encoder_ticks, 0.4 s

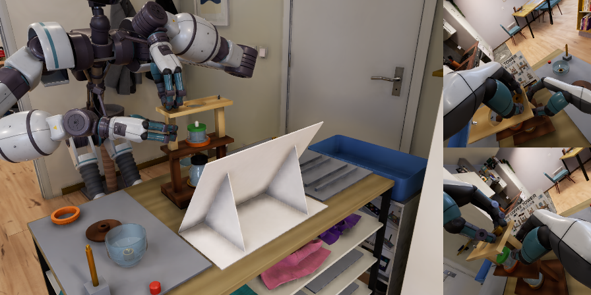R joints 61 57 -45 125 45 -24 101, 670 -55 246, 10 96 -25, 100 -10 0, 18, tips 21 39 153, 28 77 154, 4 77 154. L joints 107 25 -64 116 54 -105 73, 670 -48 327, 0 -1 -100, -100 5 0, 24, tips 20 -35 154, 34 -80 154, 9 -79 154. Torso joints 448. Base. Camera 1549 -568 588, -72 58 -38, 64 77 -3
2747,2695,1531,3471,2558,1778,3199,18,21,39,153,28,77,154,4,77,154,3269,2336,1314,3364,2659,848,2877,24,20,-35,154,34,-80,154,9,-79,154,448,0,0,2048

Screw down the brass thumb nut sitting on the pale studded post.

2747,2697,1529,3470,2560,1780,3198,3,25,74,139,29,50,142,5,69,151,3244,2401,1350,3328,2833,1089,2415,5,24,-64,144,32,-67,151,8,-67,150,448,0,0,2048
